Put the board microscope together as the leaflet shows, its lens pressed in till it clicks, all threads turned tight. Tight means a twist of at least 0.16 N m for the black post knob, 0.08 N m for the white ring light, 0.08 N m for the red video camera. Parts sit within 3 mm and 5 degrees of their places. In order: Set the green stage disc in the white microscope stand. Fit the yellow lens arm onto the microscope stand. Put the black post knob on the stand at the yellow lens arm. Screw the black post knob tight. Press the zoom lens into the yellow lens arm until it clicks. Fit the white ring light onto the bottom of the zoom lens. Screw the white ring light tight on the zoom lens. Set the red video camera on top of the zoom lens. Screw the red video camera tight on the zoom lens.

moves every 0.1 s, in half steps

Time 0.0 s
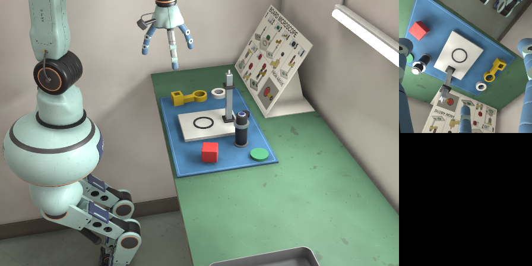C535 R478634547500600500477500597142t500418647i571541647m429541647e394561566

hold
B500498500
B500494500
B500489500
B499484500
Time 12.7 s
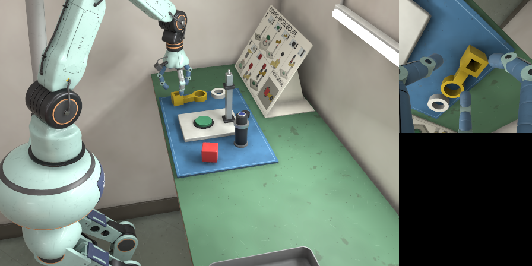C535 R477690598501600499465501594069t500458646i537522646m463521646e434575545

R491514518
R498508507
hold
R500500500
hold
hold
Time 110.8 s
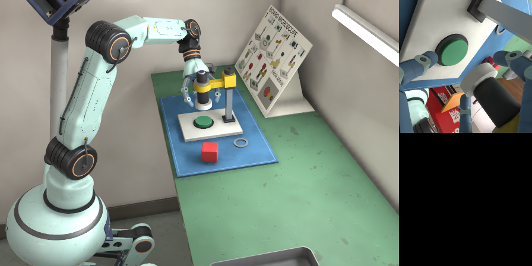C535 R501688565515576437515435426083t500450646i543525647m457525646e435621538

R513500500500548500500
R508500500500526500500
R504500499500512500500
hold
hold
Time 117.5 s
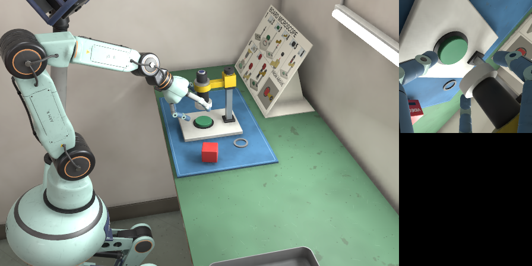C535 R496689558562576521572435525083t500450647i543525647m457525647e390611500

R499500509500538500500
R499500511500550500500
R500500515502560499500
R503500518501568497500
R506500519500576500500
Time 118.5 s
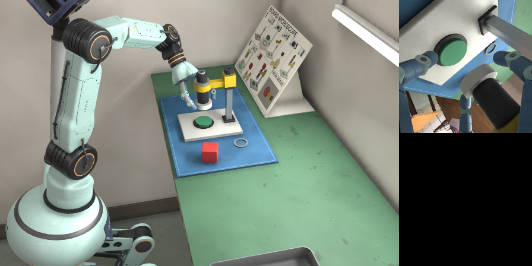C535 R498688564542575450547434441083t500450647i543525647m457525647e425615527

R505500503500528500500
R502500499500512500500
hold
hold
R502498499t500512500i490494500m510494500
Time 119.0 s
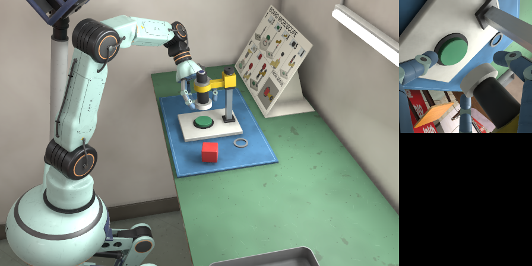C535 R499688564535576445539435435083t500451647i543525647m457525647e428616531

R503498497
R501498496500492500500t500512500i490494500m510494500
R498496494500478500500t500500499i499499499m501499499
R493496492500458500500t500501499i496497499m506498499
R492498488500442500500t500505498i491495497m511495497
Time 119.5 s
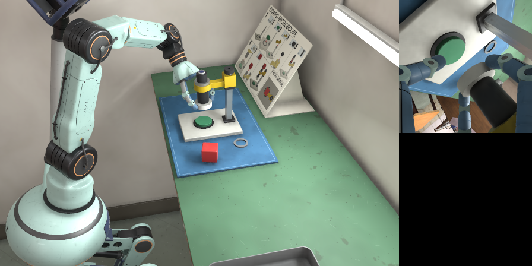C535 R499688563544576451549434443063t500461646i534519647m463519646e424614525

R491498484500428500500t500509498i488493496m515494496
R491500484500418500500m514495497
R493500483500418500500i489496497
R495500483500422500500
R497500484499428503500
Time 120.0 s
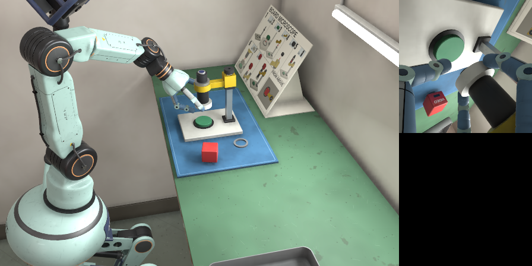C535 R497688559566575498575434497054t500470644i534516646m465516646e404610501

R498500488499440503500
R501500491500452500500
R501500491502460499500
R502500493500466500500
R502500493498472501500
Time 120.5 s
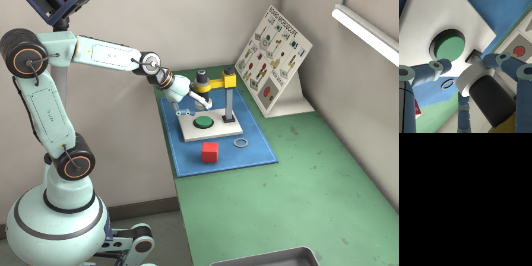C535 R497688558562575522571434526054t500470644i534516646m465516646e390610501

R504500492500474500500
R505500494500474500500
R505500494498474501500
R505500494498474501500
R504500492500470500500
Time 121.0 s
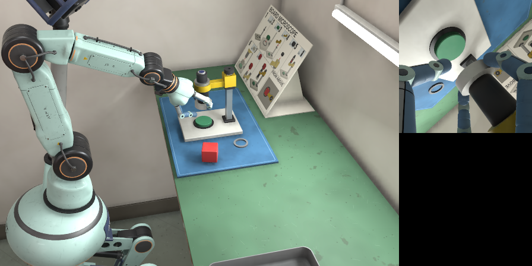C535 R498688556554576537561435545054t500470644i535515646m467515646e387610507

R504502492501464502500
R508502493499452503500
R510500493498442501500
R515500493500432500500
R517500495500424500500
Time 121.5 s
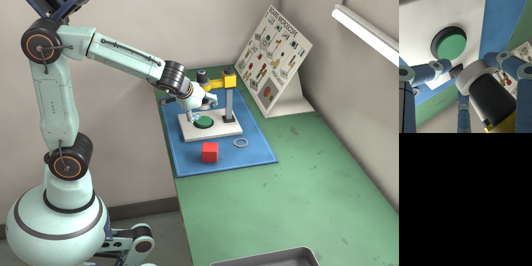C535 R500687555527576559530435570053t500470644i536515646m468515646e399609517

R520500496501418502500
R520502498501416502500
R518502498498420501500
R515502502498432501500
R511502503499452503500
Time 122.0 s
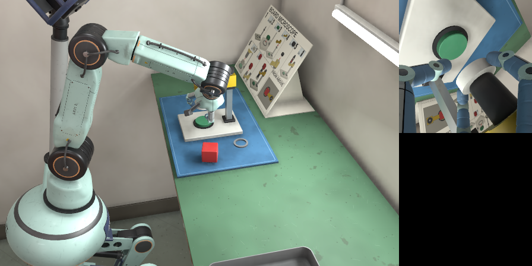C535 R503687555484577562478436574053t500470644i538518647m470512644e428615518

R507502502501470502500
R502500499501484502500
hold
R500502500m507502499
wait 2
Rm505501499
Rt500494501i490497498m500503501
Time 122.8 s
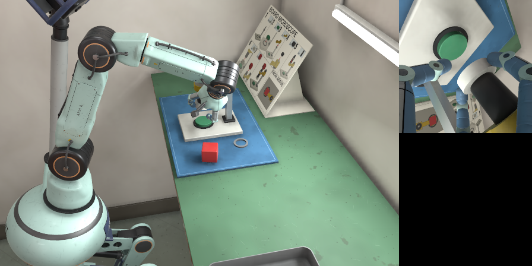C535 R503687555478577560472436571053t500470644i538519647m470511644e434617518

Rt500486502i499502499m492508502
Rt500482502i505505500m487511503
Rt500486501i506506500m487511502
Ri505505500m493508501
Ri502502500
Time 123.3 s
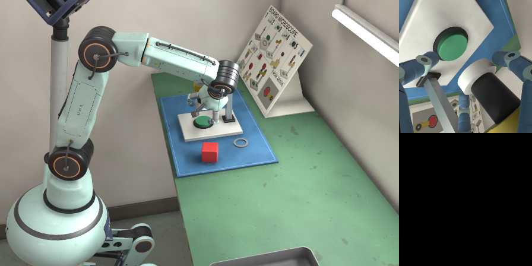C535 R503687555477577560472436571081t500451646i543525647m457523647e434617518

hold
Rm500502500
R503496495
R505492488
R509488476497500499500m499501499
R513484462493504498500
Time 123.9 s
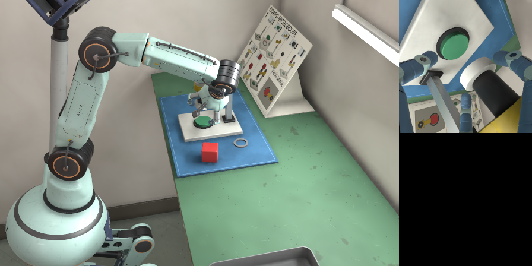C535 R504686553477577560471436571083t500450646i543525647m458525647e434617518

R514480443486510496500
R513482427475518493500m500499500
R509488414460528492500
R502496405449534491500
R495508405443538493500
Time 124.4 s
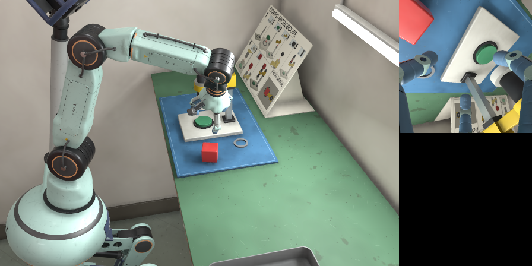C535 R508683530493592538485462591083t500450646i543525647m457525646e427614517

R492520414442538497500
R492524435452532500500
R493524456465522501500
R497520476479512500500
R500514492492506500500
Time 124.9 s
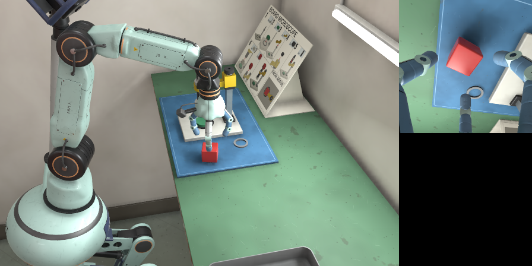C535 R506688513500600502510498600083t500450646i543525647m457525646e421612518

R499508498
hold
hold
R499510503498498501500
R497522503497496499500
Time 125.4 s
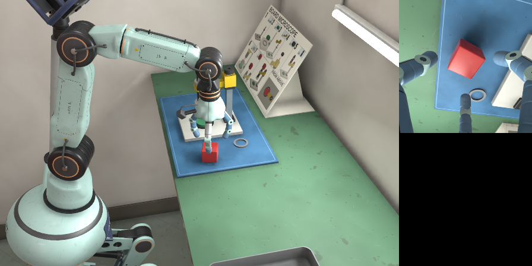C535 R506690513499600500510500599083t500450646i543525647m457525646e421612518

R496538501
R498546501
R500538500
R500524500
R500512500
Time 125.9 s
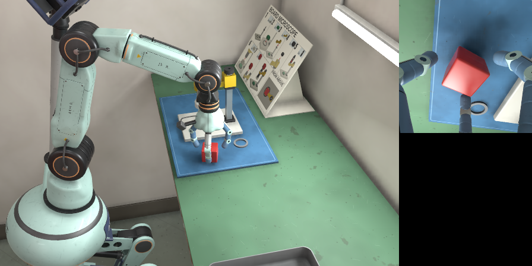C535 R506699513500600500509500600083t500450646i543525647m457525646e423613518

hold
R500500500
hold
Rt500506500i495497500m505497500
Rt500512500i490494500m511494500
Rt500512500i490494500
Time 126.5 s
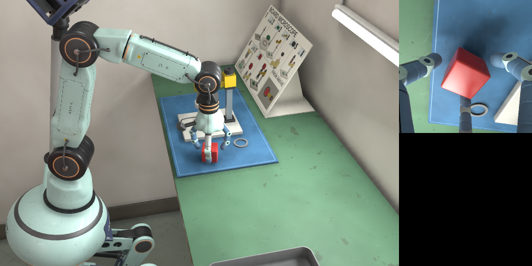C535 R506700514500600500509500600068t500458646i537521647m464521646e423613518

Rt500512500i490494500m510494500
Rt500512500i489494500m510494500
Rt500502500i498499500m501499500
Rt500502499i495497498m505497498
Rt500507497i487493495m513493495
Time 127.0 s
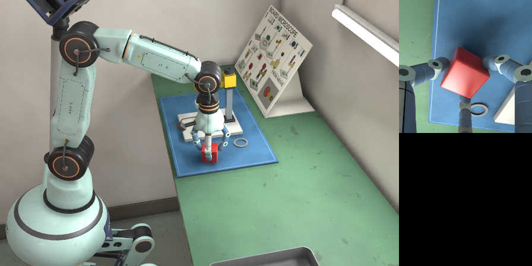C535 R506700514500600500509500600052t500468646i530517647m470517646e423613518

Rt500513495i481489492m520489492
Rm519491493
Ri482491493
hold
hold
R500492500500498500500
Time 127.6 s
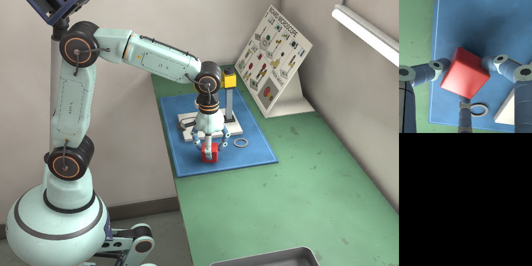C535 R506700514500600500509500600049t500469645i529516646m471516646e423613518

R498482501500494500500
R495462506500486500500
R492442513500476500500
R486422521500460500500
R480408531500446500500
